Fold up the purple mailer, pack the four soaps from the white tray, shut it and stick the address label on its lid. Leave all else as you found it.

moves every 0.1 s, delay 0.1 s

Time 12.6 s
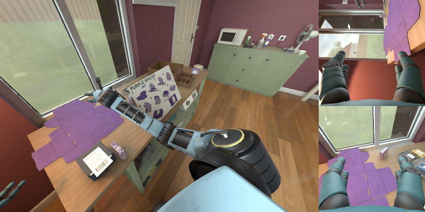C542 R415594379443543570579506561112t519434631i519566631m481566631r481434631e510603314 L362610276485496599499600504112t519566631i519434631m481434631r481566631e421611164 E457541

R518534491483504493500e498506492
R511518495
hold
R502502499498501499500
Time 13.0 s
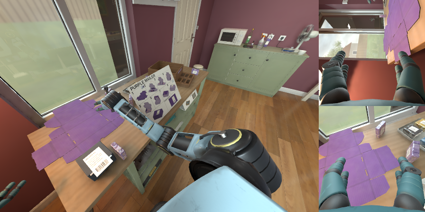C542 R421608375451563561583512554112t519434631i519566631m481566631r481434631e510606310 L362610276485496599499600504112t519566631i519434631m481434631r481566631e421611164 E457541

hold
hold
hold
hold
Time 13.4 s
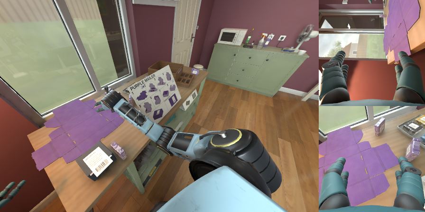C542 R421609375452564560584512553112t519434631i519566631m481566631r481434631e510606310 L362610276485496599499600504112t519566631i519434631m481434631r481566631e421611164 E457541

hold
R503499499
hold
hold
R502499500
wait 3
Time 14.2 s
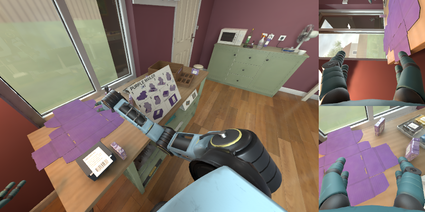C542 R422609375452564560584512553112t519434631i519566631m481566631r481434631e510606310 L362610276485496599499600504112t519566631i519434631m481434631r481566631e421611164 E457541

R504499499 L503499499 B502500501
R507499498 L505499499 B504500502
R511500497 L508499498500501500500 B507500503
R514500496500501500500 L510500498 B509500505
R518500494 L513500497 B511501506
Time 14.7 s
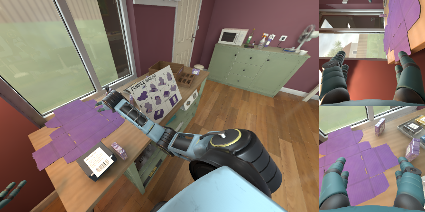C542 R423609375452564560584512554112t519434631i519566631m481566631r481434631e511607310 L363610276485496599499600504112t519566631i519434631m481434631r481566631e421611164 E457541

R520500493500502500500 L515499497500502500500 B513501506
R523499492500502500500 L517499496 B515501507
R524500491500502500500 L518499496500502500500 B515500508
R525500491500502500500 L519500496500502500500 B516500508
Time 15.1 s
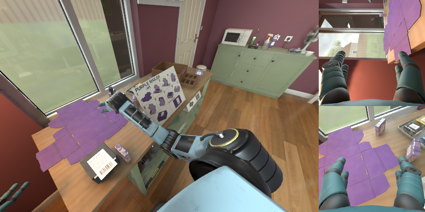C542 R429609373453564561584512552112t519434631i519566631m481566631r481434631e515610309 L367610275487496599500600504112t519566631i519434631m481434631r481566631e423611162 E457541

R527500491500502500500 L520499495500502500500 B516500508
R526499491500502500500 L520499494500502500500 B516501508
R525500491500502499500 L518499494500502500500 B515501507
R523499490500502499500e517506496 L517499494500502500500 B514501506
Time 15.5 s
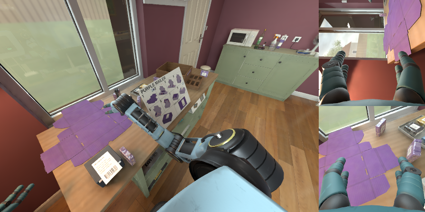C542 R437609369454564562585513550112t519434631i519566631m481566631r481434631e521614306 L373610273489497599500600503112t519566631i519434631m481434631r481566631e426610158 E457541

R521499491500502500500e515505497 L516499495500502500500 B512500506
R519500493500502500500 L515499497500502500500 B510500506
R516500494 L512499497 B509500505
R513500496 L509499497 B506500503
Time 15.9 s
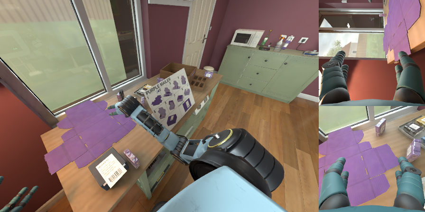C542 R444609367456564563586512549112t519434631i519566631m481566631r481434631e526616304 L378610272491497600500600503112t519566631i519434631m481434631r481566631e429610155 E457541

R508500497500501500500 L506500498500501501500 B504500501
hold
hold
hold
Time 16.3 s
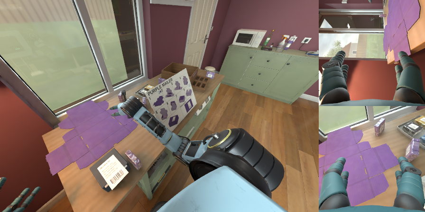C542 R447609366456564563587512548112t519434631i519566631m481566631r481434631e528617304 L380610271492497600500600503112t519566631i519434631m481434631r481566631e430610155 E457541

hold
hold
R500511503497500499500t500508500i500492500m500492500r500508500 L494508499t500492500i500508500m500508500r500492500
R500524506495499497500t500505501i500494502m500494502r500506502 L486517498499500500500t500488500i500512500m500512500r500488500
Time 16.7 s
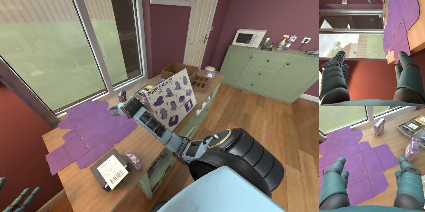C542 R447609366457564563587512548112t519434631i519566631m481566631r481434631e528617304 L380610271492497600499600503112t519566631i519434631m481434631r481566631e430610155 E457541

R499541511491499495500t500513503i500480504m500480504r500520504 L475528498498500500500t500489500i500512500m500512500r500488500
R498553514489498494500t500504499i500497499m500497499r500503499 L469534498t500489500i500511500m500511500r500489500
R498556513489498494500t500501499e499499501 L471532498498500499500t500489500i500511500m500511500r500489500
R498553509492499496500t500499498i500504497m500504497r500496497e501500500 L478526498498500499500t500489500i500511500m500511500r500489500
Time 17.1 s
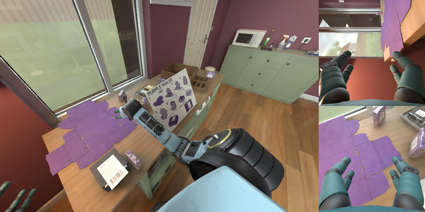C542 R446623369459572556587512548093t519445632i519554633m481554633r481446633e528617303 L372619271492498600499600502086t519551631i519448631m481448631r481552631e429612159 E457541

R500542504t500504501i500495501m500495501r500505501 L488515498t500489500i500511500m500511500r500489500
R501531501498500499500t500517502i500476502m500476502r500524502 Lt500489500i500511500m500511500r500489500
R501518500t500505500i500492501m500492501r500508501 L499502499t500489500i500511500m500511500r500489500
Rt500510500i500483500m500483500r500517500 Lt500488500i500511500m500511500r500489500
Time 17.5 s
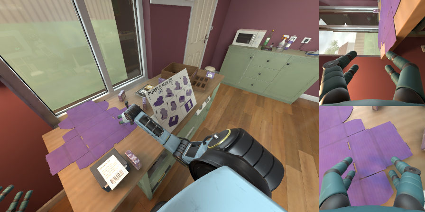C542 R446636371461576552587512548076t519453633i519545633m481546633r481455633e528617303 L368624270492500600500600500060t519537631i519461632m481461632r481539631e427614163 E457541

Rt500490498i500513497m500512497r500487497 Lt500489500i500512500m500512500r500488500
Ri500513498m500514497r500487498 Lt500494500i500506500m500506500r500494500
Rm500516497 Lt500497500i500506500m500506500r500494500
Rm500516497 Lt500496499i500505499m500505499r500495499
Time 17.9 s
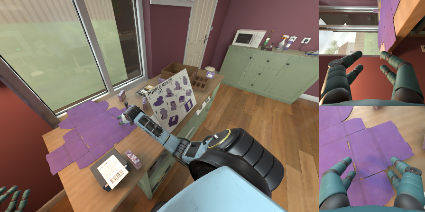C542 R445637371462576552587511548085t519448632i519549632m481547632r481451632e528617303 L367625271492500600500600500038t519526632i519471632m481471632r481529632e427614164 E457541

Rt500499500m500516497 Lt500492498i500511497m500511497r500489497
Rm500515497 Lt500500499i500502500m500502500r500498500
L502498502t500502500
Rm500510498 Lt500504501
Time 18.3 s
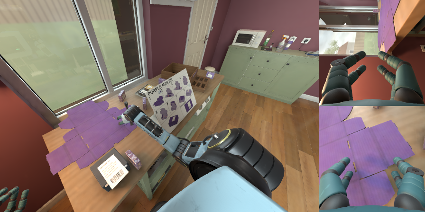C542 R445637371462576552587511548095t519444631i519555631m481556630r481445631e528617303 L367625271492500600500600500026t519521630i519479630m481479630r481521630e427614164 E457541

hold
Rm500507499 Li500499500m500499500r500501500
Rm500505499
hold
Rm500503500
R500503500
R496503500m500502500
R490503498498500501500m500501500
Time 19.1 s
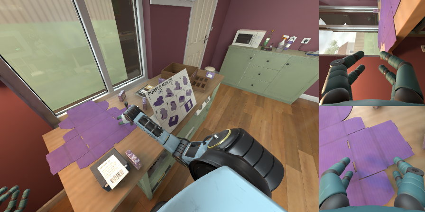C542 R445637371462576552587511548095t519444631i519555631m481559630r481445631e528617303 L368624271492500600500600500033t519525631i519476631m481476631r481525631e427614164 E457541

R486503496497499501500m500499500
R485502490496498500500m500495501
R485502481496497500500m500490503
R487501472495497499500m500487504
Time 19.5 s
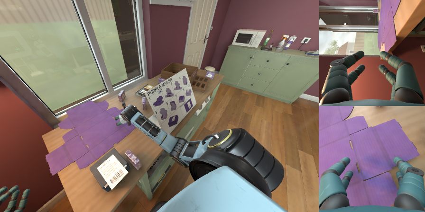C542 R441637370463578551587511548095t519444631i519555631m481567628r481445631e524616303 L367624271492500600500600500033t519525631i519476631m481476631r481525631e426614164 E457541

R488501467495497499500m500485504
R489502465494496499500m500484504
R489502465494496499500m500484503
R489502465494496498500m500485503e494502492
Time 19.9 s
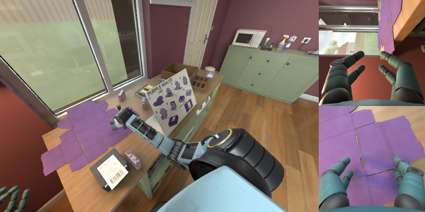C542 R437637361463581546586510551095t519444631i519555631m481561630r481445631e521617301 L367624271492500600500600500033t519525631i519476631m481476631r481525631e427614164 E457541

R489503465494497498500m500485503e493501492
R488503465493497499500m500486502e492501492
R487503465493496499500m500487502
R486503466494496499500
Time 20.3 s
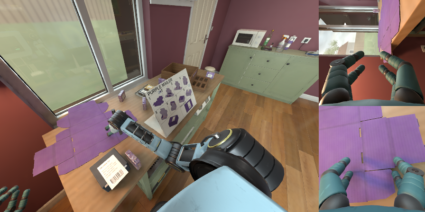C542 R434637350464584540584510554095t519444631i519555631m481556631r481445631e519617298 L367624271492500600500600500033t519525631i519476631m481476631r481525631e427614164 E457541

R485503466494496499500
R484503467495497499500
R483503467495497500500
R482503468496497500500
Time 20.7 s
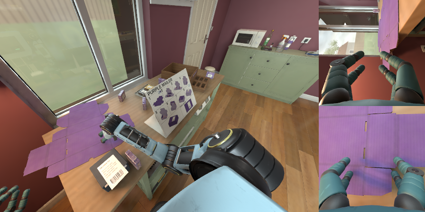C542 R429637339465587534582510557095t519444631i519555631m481555631r481445631e515617295 L367624271492500600500600500033t519525631i519476631m481476631r481525631e426614164 E457541

R480503468496497500500
R480503469496497500500
R479503469496497501500
R478502470497497501500e487496492
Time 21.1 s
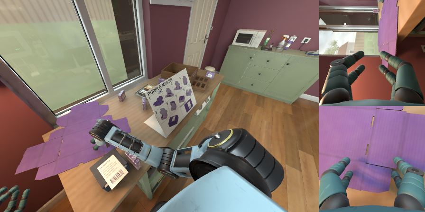C542 R423638329466589531580510559095t519444631i519555631m481555631r481445631e510616292 L367624271492500600500600500033t519525631i519476631m481476631r481525631e426614164 E457541

R478502470497497501500m500489503
R478503471497496501500
R478502470497496501500e486494493
R480503472497497501500e488493499
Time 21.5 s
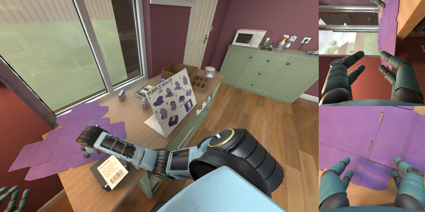C542 R416637320467590528578510562095t519444631i519555631m481556631r481445631e505614289 L367624271492500600500600500033t519525631i519476631m481476631r481525631e426614164 E457541

R482503474497497501500m500487502e490493501
R486503481e493494501
hold
Rm500487502
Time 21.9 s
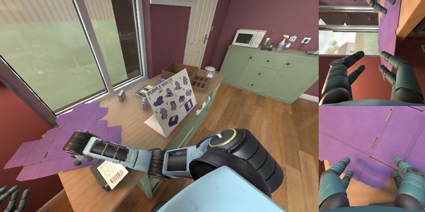C542 R410638313467591526576510564095t519444631i519555631m481556631r481445631e500611289 L367624271492500600500600500033t519525631i519476631m481476631r481525631e426614164 E457541

Rm500487502
hold
hold
R500492498 L497509504
R500479499 L493520508
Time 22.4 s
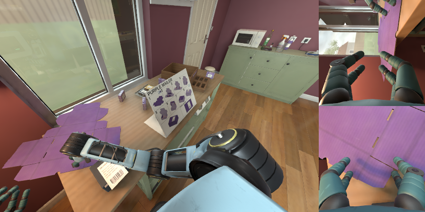C542 R409638311467591525575510565095t519444631i519555631m481556631r481445631e500611289 L367624271492500600500600500033t519525631i519476631m481476631r481525631e426614164 E457541

R500460500m500490501 L488534515
R504445501499499502500t500506500i500495500m500497499r500505500e488487511 L486542520t500499500i500502500m500502500r500499500
R514440502500495501500t500512500i500489500m500494498r500511500e494489517 L487542526t500496499i500507498m500507498r500493498
R526444504501490501500t500512500i500489500m500493498r500511500 L490537531t500495500i500505500m500505500r500495500
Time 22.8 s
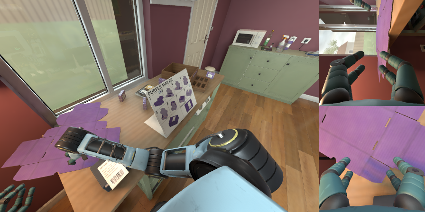C542 R409628311465591524575512565093t519446631i519554631m481543633r481446631e498609290 L364633275492499600500600501033t519525631i519476631m481476631r481524631e426616172 E457541

R539457506502484501500t500511500i500489500m500491499r500511500 L494525534t500495499i500508498m500508498r500491498
R549470508503479502500t500512500i500489500m500496500r500511500 L497515535t500487496i500520493m500520493r500480493
R554481509504477502500t500510500i500489500m500495500r500511500 L498506535t500496499i500506498m500506498r500494498
R556487509504476502500t500505500i500496500r500504500 L499502534499500500500t500503501i500494502m500494502r500506502
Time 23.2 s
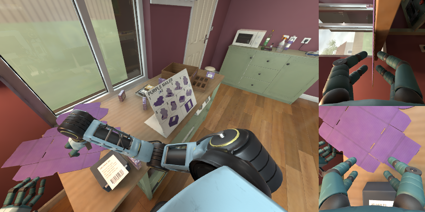C542 R419612312460589520565512575065t519461631i519541631m481536631r481459631e502609296 L361643285492499600500600501015t519517630i519486629m481486629r481514629e423618186 E457541

R556490509504476501500t500503500i500495500r500505500 L499500530r500512504
R556492510504475501500t500503499i500496499m500496499r500504499e547509523 L499499525t500499502i500498503m500498503r500502503
R556492510504475501500t500509499i500487498m500488498r500513498e553502532 L500499516t500497501i500502501r500498501
R555491510504475501500t500503499i500496499m500496499r500504499e558495538 Lt500496500i500504500r500496500
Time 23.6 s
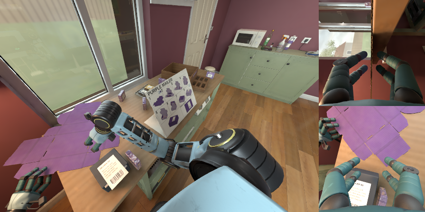C542 R434609314454588513545510589053t519467631i519535631m481533631r481465631e515614301 L360644294493499600500600501020t519519630i519482630m481482630r481518630e420617194 E457541

R555491509504475501500t500498500i500501500m500503500r500499500e563489538 L501499503t500495500i500505500m500505500r500495500
R555491509504475501500m500506501e567484534 Lt500495500i500505500m500505500r500495500
R556491509504475502500t500497501e572478530 Lt500495500i500505500m500505500r500495500
R555491509504476502500e574472525 Lt500495500i500505500m500505500r500495500
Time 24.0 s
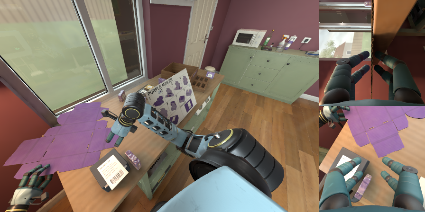C542 R453606318449586503516506599046t519469631i519531631m481530630r481469631e535612312 L360644297493500600500600500008t519512631i519488631m481488631r481512631e419617196 E457541

R554491508503476502500e571470516 Lt500495500i500505500m500505500r500495500
R550491507503478501500e561474506 Lt500495500i500505500m500505500r500495500
R541493506502482501500e549477501 Lt500496498i500507497m500507497r500494497
R530495504502487500500e538479501 Lt500487492i500521488m500521487r500480488
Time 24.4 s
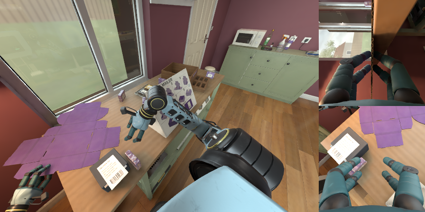C542 R470603320447585493490501599049t519468631i519532631m481532631r481468631e558604318 L360644297493500600500600500000t519508632i519492632m481492632r481508632e419617196 E457541

R518497502501492500500e524484502 Lt500478486i500532477m500533476r500468477
Lt500476484i500534474m500535473r500466474
R504499500 Lt500477486m500534474
Li500533475r500467475
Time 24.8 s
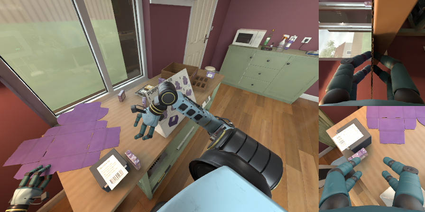C542 R477602321448585489478500598049t519468631i519532631m481532631r481468631e568599318 L360644297492500600500600500000t519506630i519494630m481494631r481506630e419617196 E457541

hold
hold
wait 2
R500500498 L499500497
hold
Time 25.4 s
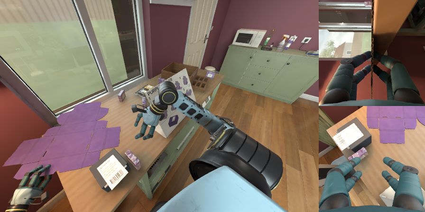C542 R478602322448585488478500598049t519468631i519532631m481532631r481468631e568599318 L360644297492500600500600500000t519506630i519494630m481494631r481506630e419617196 E457541

L499501497
hold
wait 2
L500497498503500501500
L500492498507500502500
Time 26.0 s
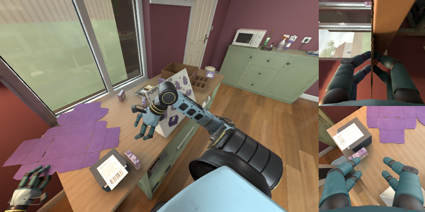C542 R478602321448585488478500598049t519468631i519532631m481532631r481468631e568599318 L359644297492500600500600500000t519506630i519494630m481494631r481506630e418617196 E457541

L500485499513500503500
R500499499 L500478499517500503500
L501471498519500504500
L501466496520500504500
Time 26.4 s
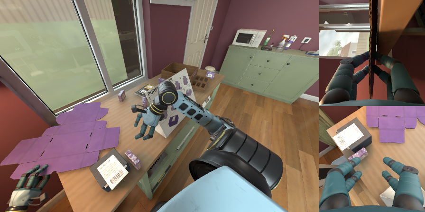C542 R478602321448585488478500598049t519468631i519532631m481532631r481468631e568599318 L360640297493489599498599511000t519506630i519494630m481494631r481506630e420617199 E457541

L502461495520500504500
L502458493519500503500
L502456492516500502500t500479487i500534473r500468477e508503504
L503454491513500502500
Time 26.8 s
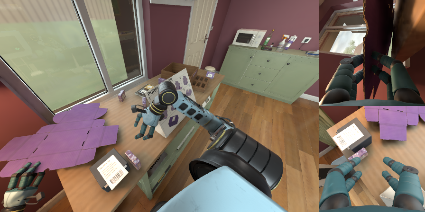C542 R478602321448585488478500598049t519468631i519532631m481532631r481468631e568599318 L360628295494468595494595532000t519505629i519493631m481493631r481505629e421617202 E457541

L503453490510500502500
L503452489508500501500
L503451488506500501500t500480489i500536472m500536472r500469478
L503451488506500501500
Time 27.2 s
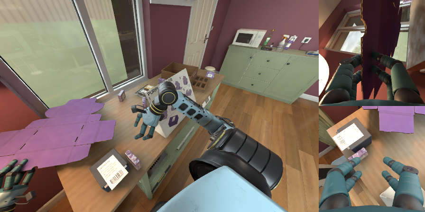C542 R478602321448585488478500598049t519468631i519532631m481532631r481468631e568599318 L360614293494457590492590542000t519505629i519493631m481493631r481505629e424619199 E457541

L503451488505500501500
L503453488505500501500
L502460490
L502469492504500501500
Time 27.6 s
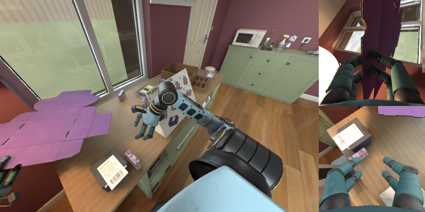C542 R478602321448585488478500598049t519468631i519532631m481532631r481468631e568599318 L361598289494453588491588546000t519505629i519493631m481493631r481505629e425620194 E457541

L502481495
hold
hold
hold
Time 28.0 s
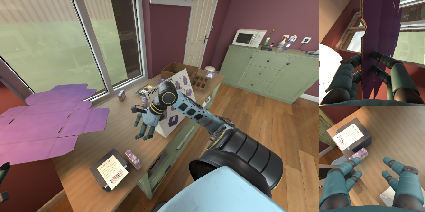C542 R478602321448585488478500598049t519468631i519532631m481532631r481468631e568599318 L361590287495451587491587548000t519505629i519493631m481493631r481505629e424619192 E457541

Lt500481489m500536471r500470479
L500499499
R501498499 L500497499
R501493499e499493501 L500492499i500536471e501493504
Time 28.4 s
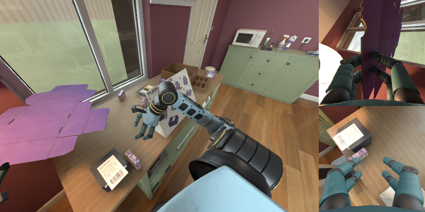C542 R478602321448585488478500598049t519468631i519532631m481532631r481468631e568599318 L361590287495451587491587549000t519505629i519493631m481493631r481505629e424619192 E457541

R501484499e499484500 L501483499e501485504
R501475499e499476501 L501474499e501477503
R501467499e497471504 L501467499e499473501
R501468499e497471503 L501468499e499472501
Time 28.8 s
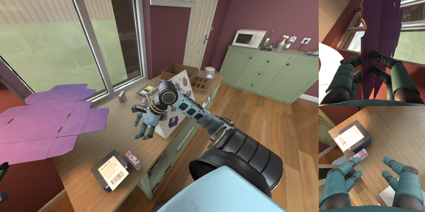C542 R478602321448585488478500598049t519468631i519532631m481532631r481468631e568599318 L361589287495451587490587549000t519505629i519493631m481493631r481505629e425620192 E457541

R500469499e498471503 L501469499e499472501
R500472499e499472501 L501472499e500472502
R500472499e499472500 L501472499e500472502
R501472499e500472500 L501472499e500472502
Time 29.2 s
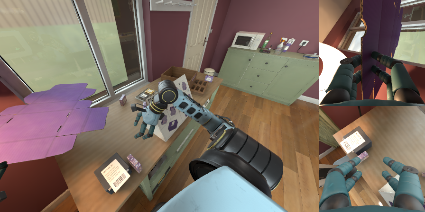C542 R478600321448585488478500598049t519468631i519532631m481532631r481468631e568598319 L361588287495451587491587549000t519505629i519493631m481493631r481505629e424619192 E457541

R501472499e500473500 L501472499e500472502
R501474499e500473499 L501474499t500482490i500537470m500537470r500470480e500473503
R501480499e502476497 L500479499e501474504
hold
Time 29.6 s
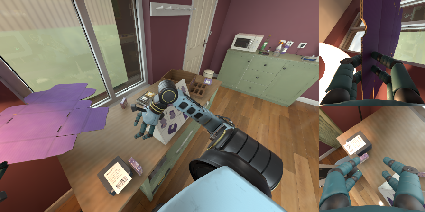C542 R478600321448585488478500598049t519468631i519532631m481532631r481468631e568598319 L361588287495451587491587549000t519505629i519493631m481493631r481505629e424619192 E457541

hold
L501498499
hold
hold
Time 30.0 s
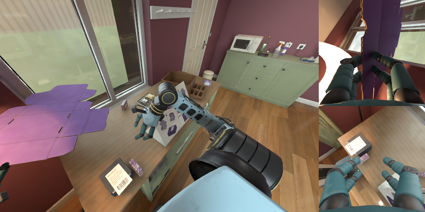C542 R478602321448585488478500598049t519468631i519532631m481532631r481468631e568599318 L361590287495451587491587549000t519505629i519493631m481493631r481505629e425620192 E457541

hold
B499498500
B498495501
B497491502
L503498500501500500500t500482491i500537469m500537469r500471481 B496488503
